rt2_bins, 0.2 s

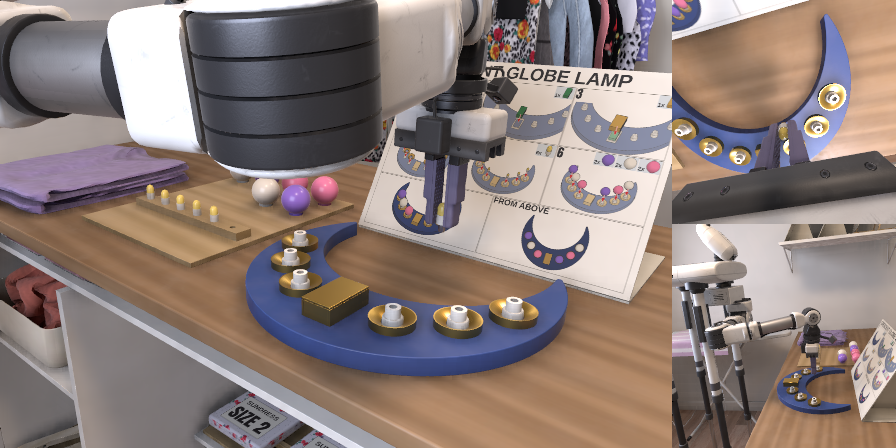R 632 -254 121, -1 0 -100, 3 -100 0, 12. Base. Camera 72 -578 337, 71 61 -34, 66 -75 1

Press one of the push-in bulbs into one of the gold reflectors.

0 129 92 125 128 128 128 255 128 128 128
